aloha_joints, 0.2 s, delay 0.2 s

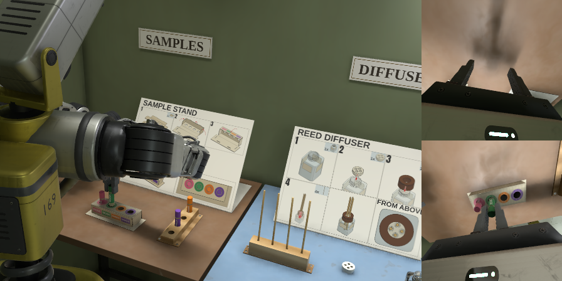R joints 60 11 -72 82 59 -96 84, 447 -9 95, 0 0 -100, -33 -94 0, 15. L joints 82 9 -116 41 -73 67 -77, 583 136 61, 0 0 -100, 96 -29 0, 75. Torso joints 474. Base. Camera -652 -402 782, 91 8 -41, 11 -99 5
[1.436, 0.162, -2.026, 0.711, -1.281, 1.161, -1.346, 0.68, 1.048, 0.197, -1.265, 1.431, 1.038, -1.668, 1.468, 0.14, 0.474, 0.000, 0.000, 0.000]

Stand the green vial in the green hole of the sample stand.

[1.436, 0.163, -2.026, 0.712, -1.281, 1.161, -1.346, 0.68, 1.032, 0.194, -1.274, 1.413, 1.024, -1.645, 1.460, 0.09, 0.474, 0.000, 0.000, 0.000]
